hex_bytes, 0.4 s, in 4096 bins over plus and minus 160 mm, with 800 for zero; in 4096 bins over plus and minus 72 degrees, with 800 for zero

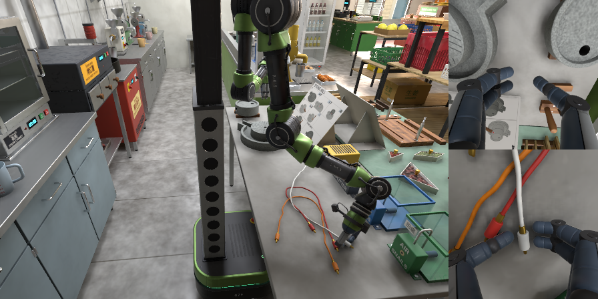R 419 763 610, -4 100 4, 77 1 64, 25, tips 0 -21 130, 12 20 131, -12 21 131. L 250 572 1613, 0 100 0, -10 0 99, 29, tips 0 24 145, 12 -22 147, -12 -22 147. Base. Camera 764, 0 52 85, 100 1 0

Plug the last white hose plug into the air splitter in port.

800800800800800800ED98008508008007B38008007B3800800800800800800800C49800800800800800800800800800800800800
